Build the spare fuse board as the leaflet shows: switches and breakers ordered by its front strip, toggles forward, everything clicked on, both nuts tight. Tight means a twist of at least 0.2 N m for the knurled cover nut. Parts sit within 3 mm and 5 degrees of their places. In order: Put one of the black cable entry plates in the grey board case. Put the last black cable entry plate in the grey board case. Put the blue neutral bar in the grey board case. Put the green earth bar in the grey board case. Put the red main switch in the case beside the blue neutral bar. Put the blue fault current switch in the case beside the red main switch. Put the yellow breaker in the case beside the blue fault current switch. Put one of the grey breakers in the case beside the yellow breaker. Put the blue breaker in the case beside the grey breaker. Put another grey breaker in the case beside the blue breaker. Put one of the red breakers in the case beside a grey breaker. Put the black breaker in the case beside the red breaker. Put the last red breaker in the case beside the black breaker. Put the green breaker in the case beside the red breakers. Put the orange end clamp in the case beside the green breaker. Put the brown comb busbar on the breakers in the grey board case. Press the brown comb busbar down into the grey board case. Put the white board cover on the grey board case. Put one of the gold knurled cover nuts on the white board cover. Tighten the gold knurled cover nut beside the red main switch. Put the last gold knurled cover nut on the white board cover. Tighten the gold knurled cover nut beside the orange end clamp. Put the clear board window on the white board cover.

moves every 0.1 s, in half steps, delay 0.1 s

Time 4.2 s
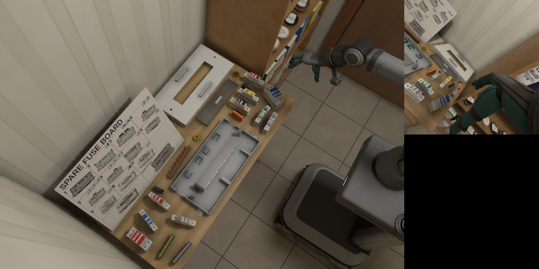C569 R593755407500600500417500555081t513490603i518589604m503590605e673699342

hold
R518496502
R548488505
R585478506
R614470509
R631466510
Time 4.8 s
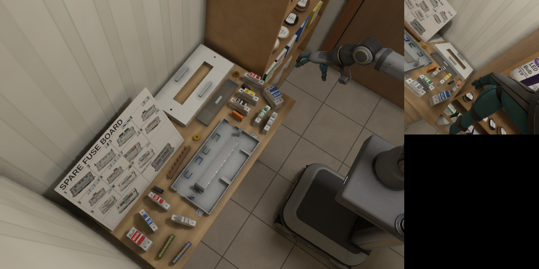C569 R601753408500600500417500555081t513490603i518589604m503590605e677698340

R637466510
R611472509
R571482506
R532492503
hold
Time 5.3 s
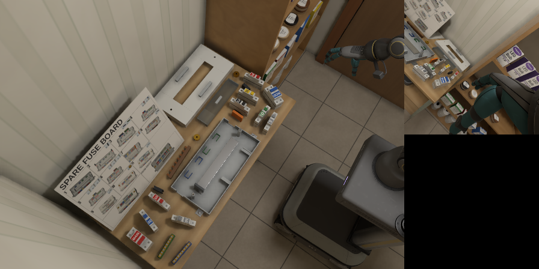C569 R622748409499600500417499555081t513490603i518589604m503590605e690699333

hold
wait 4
R498500504
hold
hold
hold
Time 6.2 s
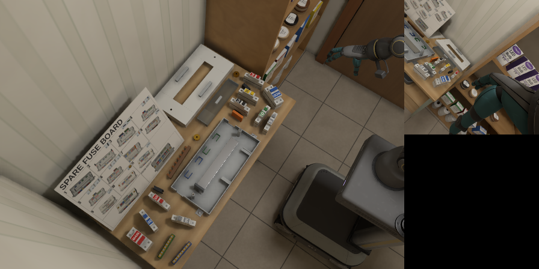C569 R623747409500600500417500555081t513490603i518589604m503590605e691699333

hold
B502502500
B506508499
B513517498
B519525498
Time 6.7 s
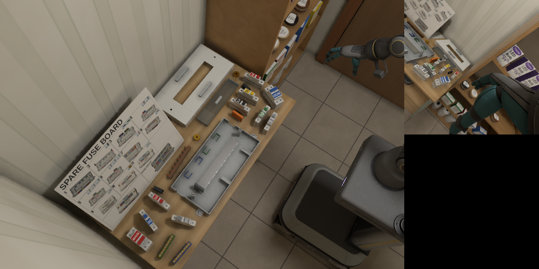C569 R621747409500600500417500555081t513490603i518589604m503590605e689699332

B525533498
B530539497
B535545496
B539550495
B541553495
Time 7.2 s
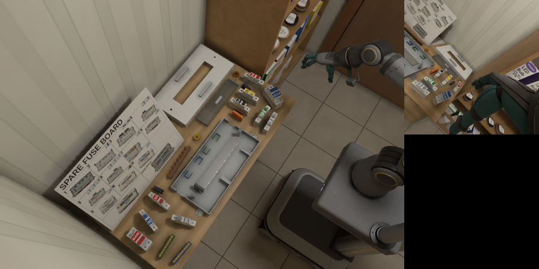C569 R598747402500600500417500556081t513490603i518589604m503590605e668699325

B542555495
B543555495
B542554495
B540552496
B537549496
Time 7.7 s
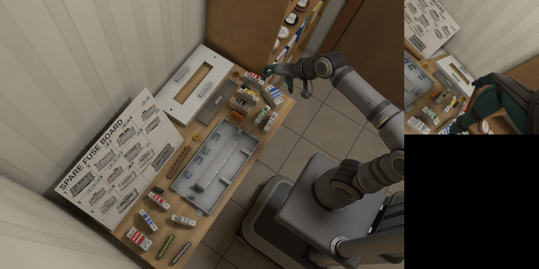C569 R565747392500600500418500558081t513490603i518589604m503590605e634699314

B534544496
B529537497
B523530497
B517523498
B511515499
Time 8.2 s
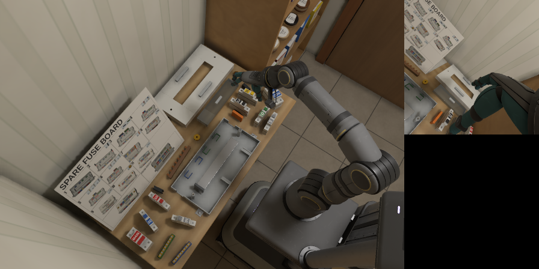C569 R542747385500600500419500559081t513490603i518589604m503590605e608699306

hold
hold
hold
hold
hold
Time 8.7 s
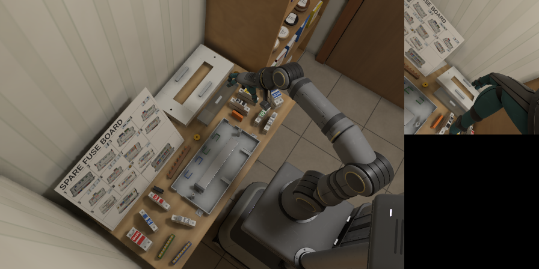C569 R539747384500600500419500559081t513490603i518589604m503590605e603699305

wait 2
R499502501
R499512501e500512500
R499526501e500526500
R499542501e500542500
R500556503e500552500
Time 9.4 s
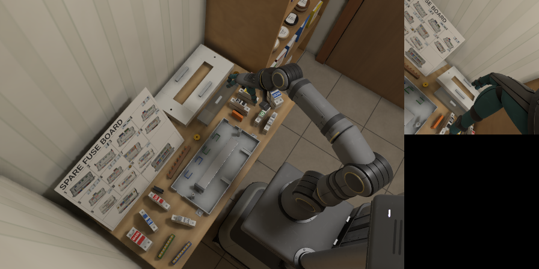C569 R539749384500600500419500559081t513490603i518589604m503590605e603700305

R500566503e500556500
R501568501e500558500
R500564500e500558500
R500560500e500558500
R499556501e500558500
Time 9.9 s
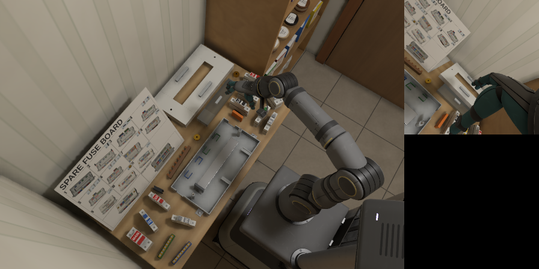C569 R539761384500600500419500559081t513490603i518589604m503590605e603711305

R499556501e500558500
R499556501e500558500
R499558501e500558500
R500558503e500558500
R500556503e500558500
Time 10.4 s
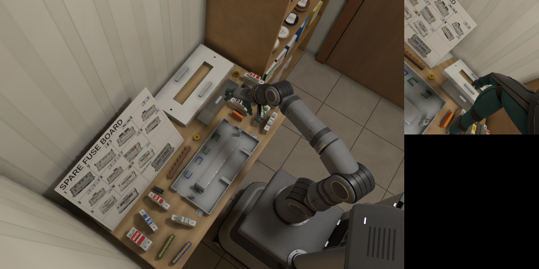C569 R539773384500600500419500559081t513490603i518589604m503590605e603725305

R501556501e500558500
R500556500e500558500
R500554500e500558500
R499546501e500558500
R499532501e500544500
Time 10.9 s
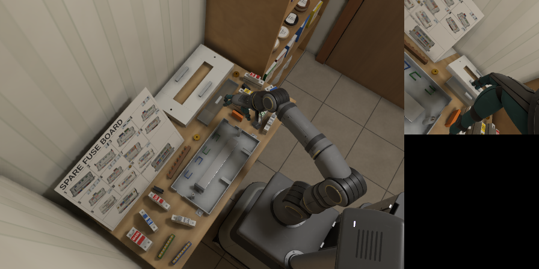C569 R539783384500600500419500559081t513490603i518589604m503590605e603734305

R499516501
hold
hold
hold
hold
hold
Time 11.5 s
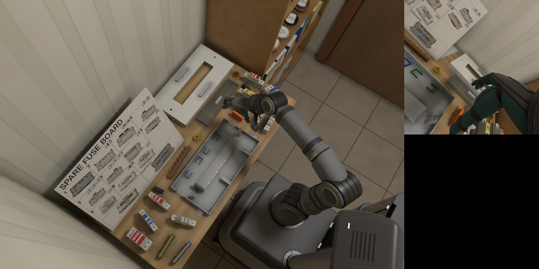C569 R539787384500600500419500559081t513490603i518589604m503590605e603739305

Ri501500500m501500500
Ri502500500m502500500
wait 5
R511502533500504500500t500504501i500492501m500495500
R523502566500510500500t500510501i500487501m500489500
R535504603500516500500t500511501i500486501m500488500
R541506625500520500500t500513500i500489500m500488500
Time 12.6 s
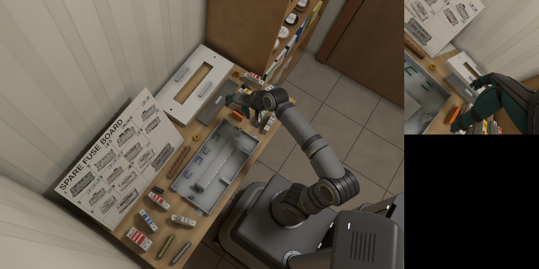C569 R541787390500600500421500561072t513496605i520579606m505583605e601739306

R548508638500522500500t500511500i500496500m500490500
R549512642500522500500t500505500i500496500m500495500
R550522644501522499500i501500500m500499500
R547538634501520499500t500510500i500494500m500496500
R537566602503518500500t500502500i500499500m500498500
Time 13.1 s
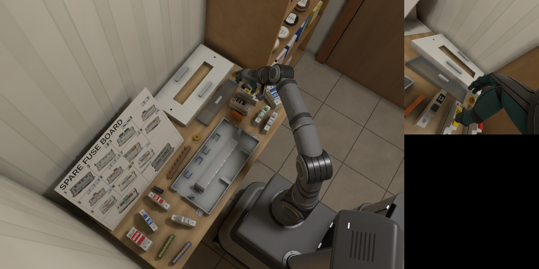C569 R550790416500600499430501572053t513506605i520571606m505573605e587740321

R524586565t500510499i499496499m500495499
R513572532503508500500t500497500i500501500m501500500
R505546514m500501500
R501518504
Rm500501500
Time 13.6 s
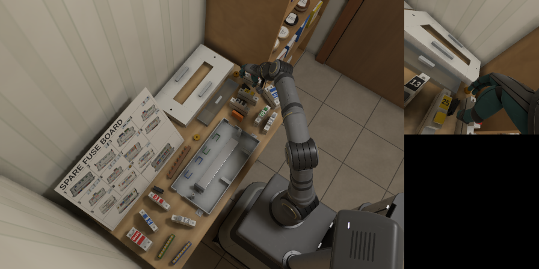C569 R554802427500600500436500576048t513509605i520570606m505570605e580744332

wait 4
R499500499
hold
hold
hold
R500528503499498501500
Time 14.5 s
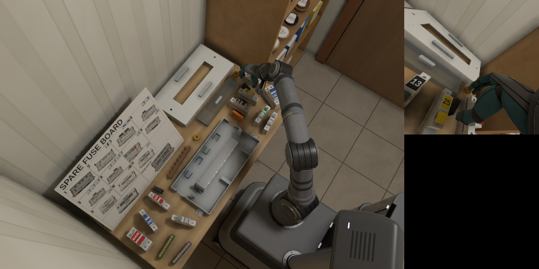C569 R554802427500600500436500577049t513509605i520570606m506570605e580744331

R500556503499496501500
R500574503
R501574501
R500552500
R500530500
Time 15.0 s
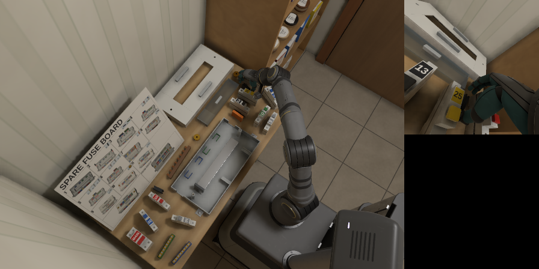C569 R554813427500600500434500575049t513509605i520570606m506570605e579745334

hold
hold
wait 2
Rt500504500i500496500m500495500
hold
Rt500504500i500496500m500495500
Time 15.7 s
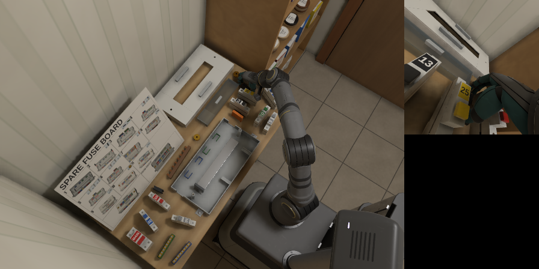C569 R554815427500600500434500575048t513509605i520569606m506570605e579745335

Rt500504500i500495500m500495500
Rt500504500i500495500m500495500
Rt500504500i500494500m500495500
Rt500505500i500494500m500495500
Rt500501500i500499500m500499500
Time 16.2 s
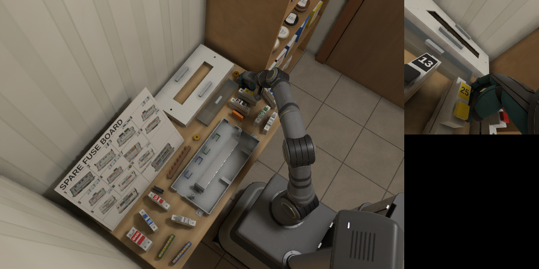C569 R554815427500600500434500575036t513514605i520562606m506562605e579745335

Rt500509498i500496499m500497499
Rt501517496i499493498m500494497
Rt501521495i499491498m499491497
Rt501515497i499494499m499491497
R500482500t500511498i500498500m500489497
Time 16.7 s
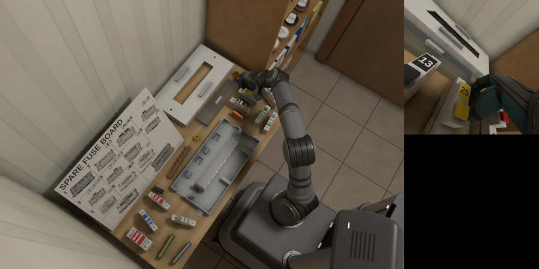C569 R554815427500600500434500575029t513518604i520556605m505563605e579745335

R500450500m500488497
R499412501
R499382501t499511498
R495374483499498499500
R488384451499494499500
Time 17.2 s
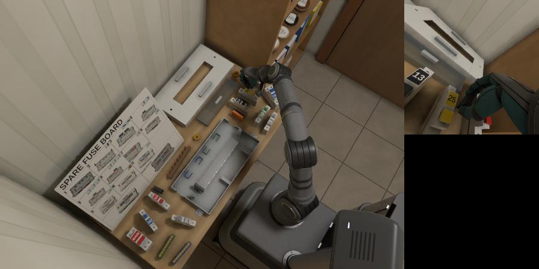C569 R554802427500600500434500575028t514518604i520555605m505563606e580744332

R477408415500490500500
R468440385500488500500t499513497
R462468367500486500500t499515496i499499499m500488496
R458486359499486499500t499517496i499498499m500487496
R458494357499486499500m500486495
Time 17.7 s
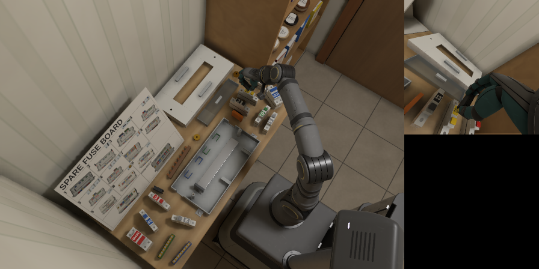C569 R549788411500600500430500571028t514518604i520555605m505563606e589739319

R457498355499486499500
R458502354500486500500
R457504355499486501500
R458516357497486500500
R461532362497486500500
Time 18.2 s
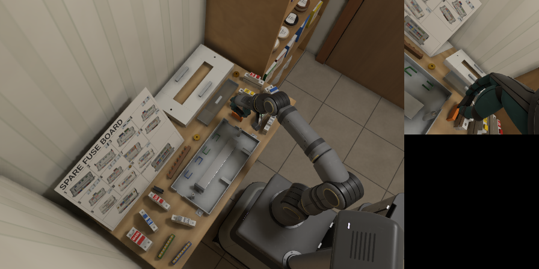C569 R540787380500600500423499564027t513519604i519554604m504563605e608741300

R467560387499488499500
R478596425
R487614463499494499500
R495612486t498517495
R499586496
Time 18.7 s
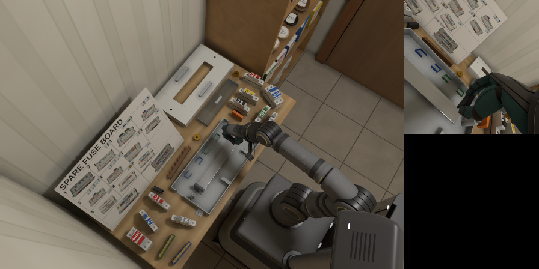C569 R535800363500600500419500559027t513519604i519554604m504563605e613743295

hold
R500524500
hold
hold
hold
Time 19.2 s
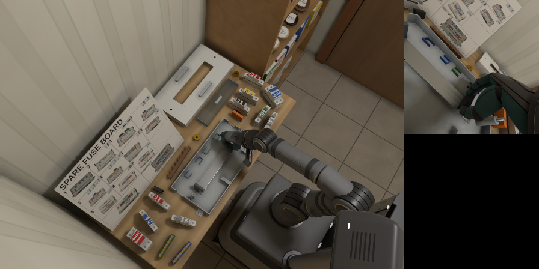C569 R535811362500600500419500558027t512519604i519554604m504563605e612742297

hold
R500504503
R500508503
R500510503t499516496i500499500m501484495
R499510501
hold
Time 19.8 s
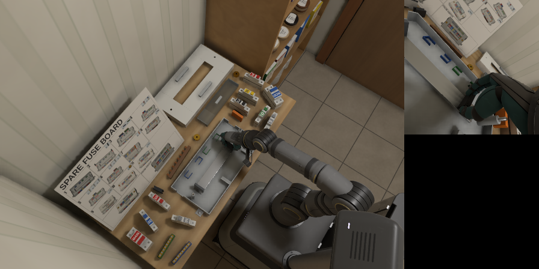C569 R535812362500600500419501558027t512519604i519554604m505563605e611742297

hold
hold
Rt500513497m499488496
Rt500504499m500496499
Rt500499500i500501500m500501500
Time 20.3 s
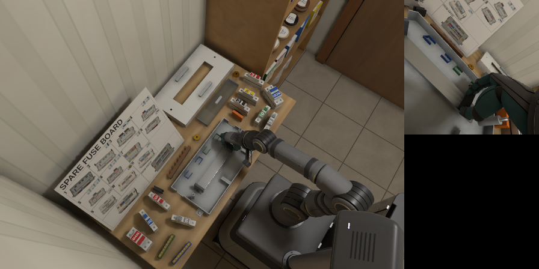C569 R535812362500600500419500558027t511519604i520554604m506563605e611742297

Rt500499500i500502500
Rt500498500i500503500m500502500
Rt500498500i500503500m500502500
Rt500494500i500508501m500505500
Rt501492500i500512501m500507500
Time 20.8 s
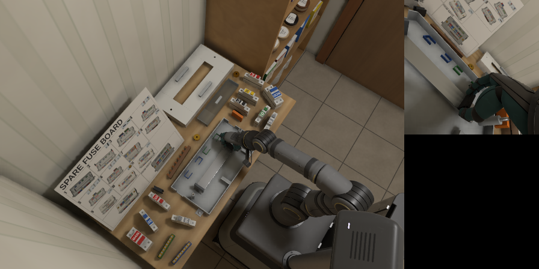C569 R535812362500600500419500558033t511516604i520557604m506566606e611742297

Ri500511501m500504500
Rt501496500i500507500
Ri500504500
Rm500499499
R500496503
R500478503500494500500
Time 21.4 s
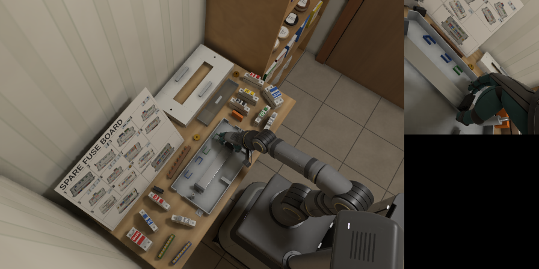C569 R535812362500600500419501559050t512508604i520570605m506571605e611742297

R500458503500486500500
R500456500500464500500
R500468500500442500500
R499480501499424501500
R499488501499416501500
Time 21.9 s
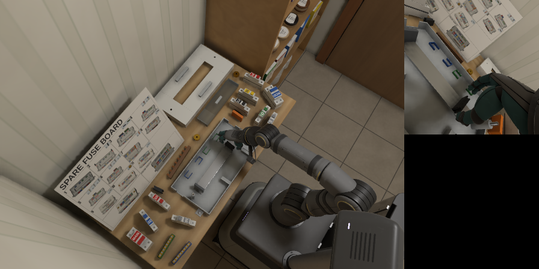C569 R535807362501600500411501546049t512508604i520570605m506570605e614742300

R498488504499412501500
R500490503501412501500
R498488504501412501500
R497488503501412501500e445488550
R497490503500412500500
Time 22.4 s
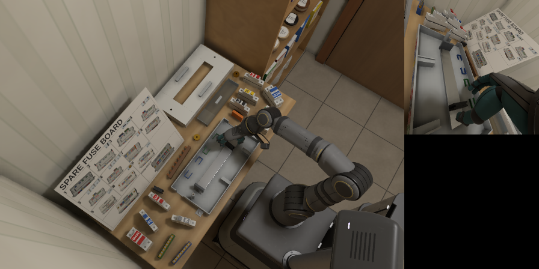C569 R535804362500600500401500489049t512508604i520570605m506570605e612741312

R498492504500412500500
R497494506500414500500
R494494508499418501500
R493496507500440503500
R494498505500464503500
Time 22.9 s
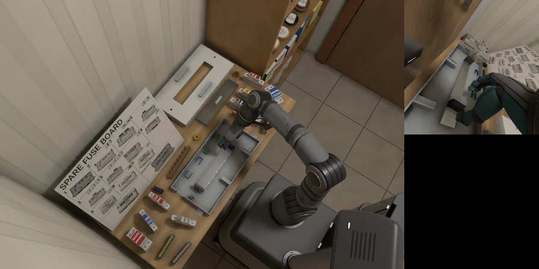C569 R535803363501600499423500436049t512508604i520570605m506570605e590739316

hold
R501500501
hold
hold
hold
hold
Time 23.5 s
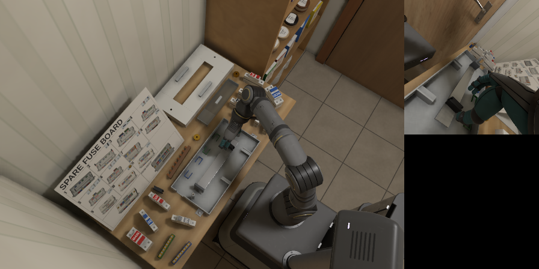C569 R534803363499600500434499425049t512508604i520570605m506570605e578740315

hold
R501498501
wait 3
Rt500504500i500497500m500498500
Rt500509500i500492500m500492500
Rt500513500i500488500m500488500
Rt500508500i500492500m500492500
Rt501505500i500498500m499499500
Rt500499500i500498500m500499500
